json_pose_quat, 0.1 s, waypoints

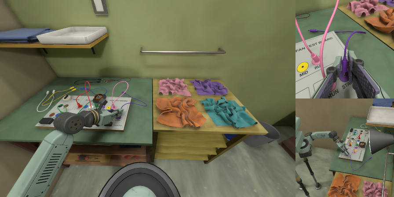R 622 84 68, 59 -55 -59, -68 -73 -1, 13. Base. Camera 237 -15 512, 72 -13 -69, -18 -98 0
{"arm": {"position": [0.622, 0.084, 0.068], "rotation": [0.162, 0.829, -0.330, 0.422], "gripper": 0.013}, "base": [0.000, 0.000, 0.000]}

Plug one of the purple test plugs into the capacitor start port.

{"arm": {"position": [0.621, 0.084, 0.062], "rotation": [0.167, 0.827, -0.332, 0.421], "gripper": 0.012}, "base": [0.000, -0.001, 0.001]}
